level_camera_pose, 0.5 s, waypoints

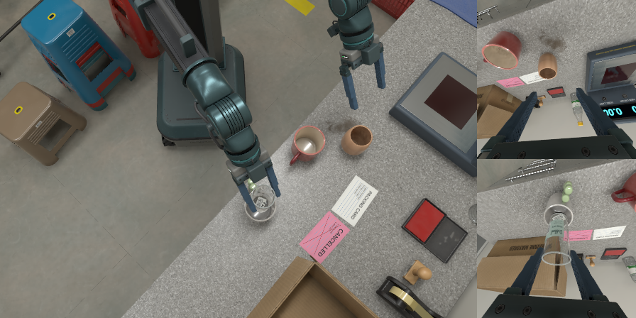R 52 747 120, 31 81 -49, 85 0 53, 53. L 307 741 375, 38 79 -49, 79 0 61, 80. Camera 947, -1 96 27, 100 1 0
R513687280531581451585500553053 L577685344538579451579500561080

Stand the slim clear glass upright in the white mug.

R513702280529581449586500551043 L577700344538579451579500561080
